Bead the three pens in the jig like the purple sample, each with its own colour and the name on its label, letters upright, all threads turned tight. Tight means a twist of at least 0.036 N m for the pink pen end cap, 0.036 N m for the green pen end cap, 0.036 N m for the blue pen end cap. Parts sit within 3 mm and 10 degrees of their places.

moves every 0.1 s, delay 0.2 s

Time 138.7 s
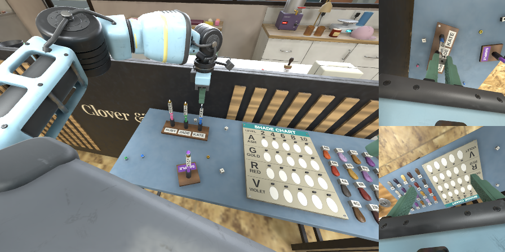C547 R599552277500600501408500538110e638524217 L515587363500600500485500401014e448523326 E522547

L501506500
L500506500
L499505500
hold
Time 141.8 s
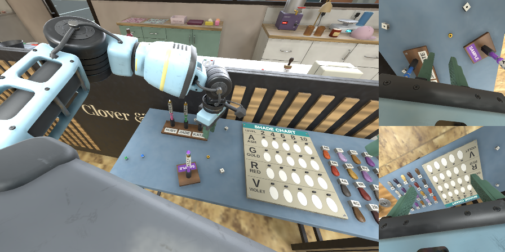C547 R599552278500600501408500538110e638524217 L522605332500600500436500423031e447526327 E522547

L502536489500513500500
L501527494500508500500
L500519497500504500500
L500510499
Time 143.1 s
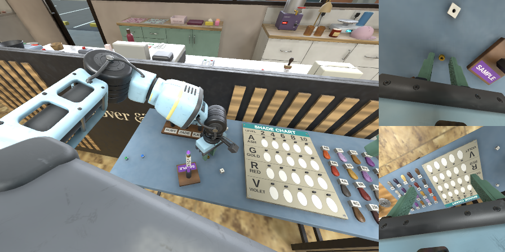C547 R599553277500600501408500538110e638524217 L523632325499600499420499440031e454542327 E522547

hold
L500500500500500500479
hold
hold
hold
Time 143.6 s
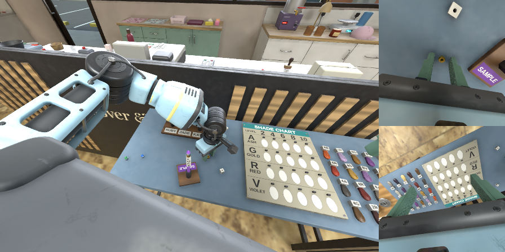C547 R599552278500600501408500538110e638524217 L523633326499600499420499440024e454542328 E522547

hold
L500499500500500500497
L500499500500500500497
L500500500500500500505
hold
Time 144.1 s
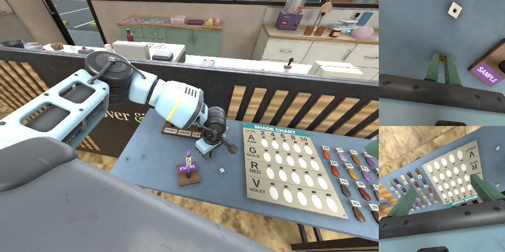C547 R599552278500600501408500538110e638524217 L523633326499600500420499440013e454542328 E522547

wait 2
L499487502500502500500
L499472506500504500500
L498461514500509500500
L496457520500514500500
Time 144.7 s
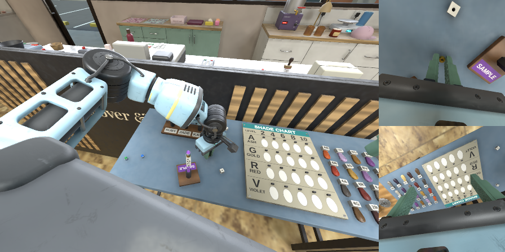C547 R599552277500600501408500538110e638524217 L523629326499600500418499442013e454541328 E522547

L496455524500516500500
L495456525500516500500
L495457527500517500500
L494458529500517500500e494482497
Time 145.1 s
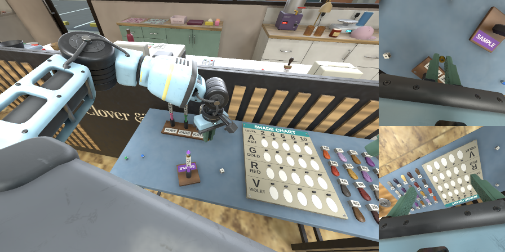C547 R599552278500600501408500538110e638524217 L521610335500600500408500460013e448532327 E522547

L494460531500516500500
L494463534500516500500
L494472535500515500500
L494480535501514500500
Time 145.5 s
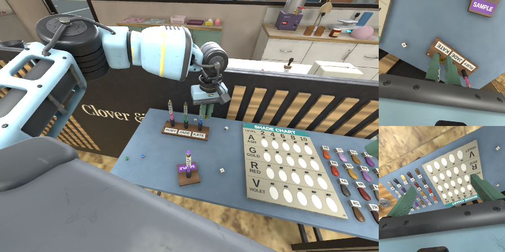C547 R599553278500600501408500538110e638524217 L519592349500600499401500484013e445525326 E522547

L495493528501509501500
L496503520500505501500
L498505510500502500500
hold
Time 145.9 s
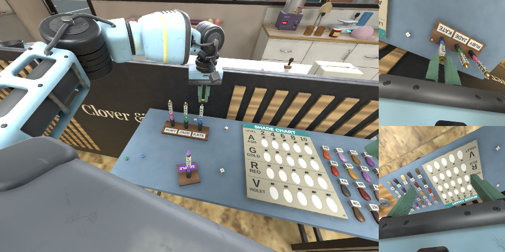C547 R599553278500600501408500538110e638524217 L516585362500600499400500501013e447525326 E522547

L500500500
hold
L500501500
L500503500
L500505499
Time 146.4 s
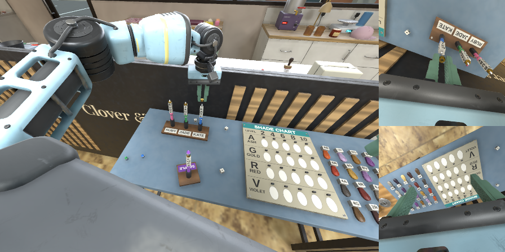C547 R599552278500600501408500538110e638524217 L516586364500600500400500502013e448526326 E522547

L500505498
L501505499
L501506500
L500506500
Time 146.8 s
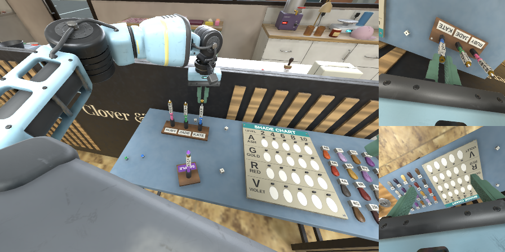C547 R599553278500600501408500538110e638524217 L516588363500600500400500502013e448527327 E522547

L500505500
L500504500
L500503500
hold
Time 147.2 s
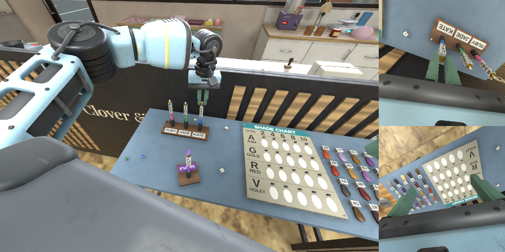C547 R599553278500600501408500538110e638524217 L516590363500600499400500502013e448528327 E522547

hold
hold
L500504500
L500508500
L500507500
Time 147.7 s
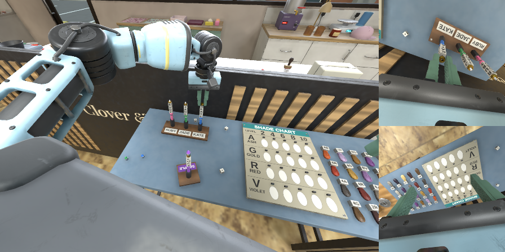C547 R599553278500600501408500538110e638524217 L516591363500600500400500502013e448529327 E522547

L500502500500500500518
hold
hold
hold
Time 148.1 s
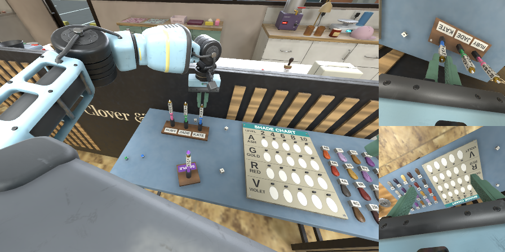C547 R599553278500600501408500538110e638524217 L516593363500600500400500502020e448529327 E522547

hold
hold
L497488502500499500500
L492477505500497500500
L480480515500492500500
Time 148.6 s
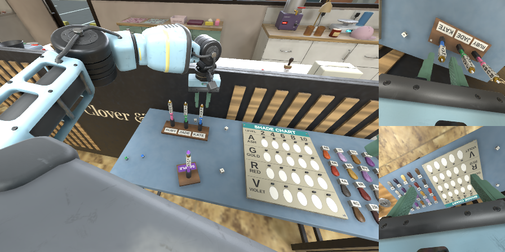C547 R599553278500600501408500538110e638524217 L516591363500600499400500502031e448529327 E522547

L467492524500486500500e482495500
L461504529500483500500
L461513529500483500500
L463521527500483500500
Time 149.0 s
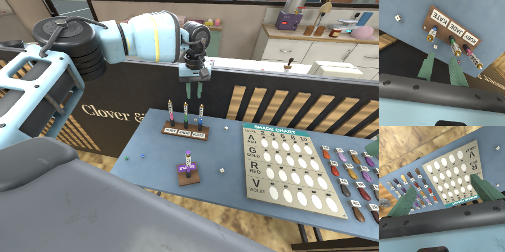C547 R599552277500600501408500538110e638524217 L503587372500600500401500483031e441526327 E522547

L466526525500483500500
L470532522500483500500
L473536520501483501500
L477541517501483501500
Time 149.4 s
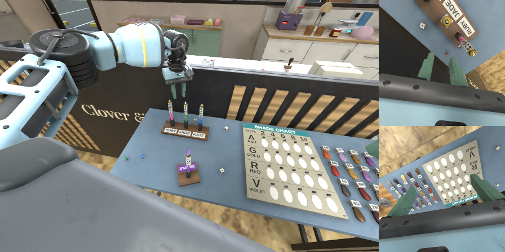C547 R599552277500600501408500538110e638524217 L489596382500600499408500461031e436531327 E522547

L482543513500484500500
L488542509500485500500
L493537506501487500500
L497528503501492500500
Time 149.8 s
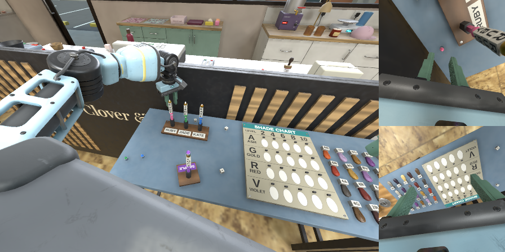C547 R599552277500600501408500538110e638524216 L480616389500600499422499437031e436544328 E522547

L499518501500497500500
L500508500500499500500
L500503500
hold
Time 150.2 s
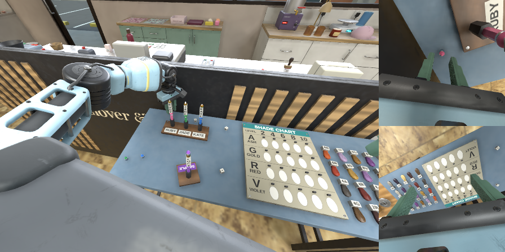C547 R599552277500600501408500538110e638524217 L479625390500600499427499431031e438548328 E522547

hold
L500508499
L500517499
L500518500
L500513501500500500478
